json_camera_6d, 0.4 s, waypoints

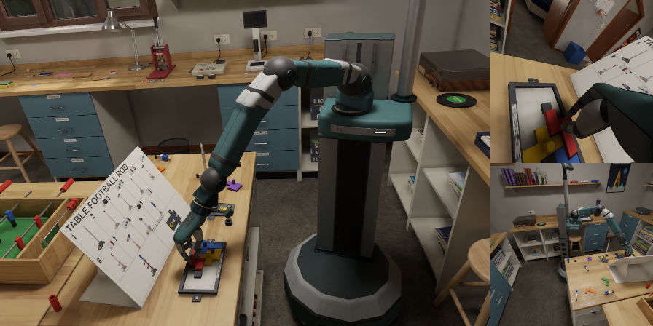R -154 274 1070, 11 88 47, -84 33 -43, 1, tips 15 36 124, 16 60 126, 7 44 66. Base. Camera 1608, -9 -86 -51
{"arm": {"position": [-0.154, 0.274, 1.070], "rotation": [0.533, 0.346, -0.772, -0.840, 0.331, -0.431], "gripper": 0.001, "thumb": [0.015, 0.036, 0.124], "index": [0.016, 0.060, 0.126], "middle": [0.007, 0.044, 0.066]}, "base": [0.000, 0.000, 0.000]}

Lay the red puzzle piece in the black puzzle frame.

{"arm": {"position": [-0.154, 0.280, 1.074], "rotation": [0.533, 0.346, -0.772, -0.839, 0.331, -0.431], "gripper": 0.000, "thumb": [0.016, 0.041, 0.123], "index": [0.016, 0.054, 0.124], "middle": [0.007, 0.044, 0.066]}, "base": [0.000, 0.000, 0.001]}
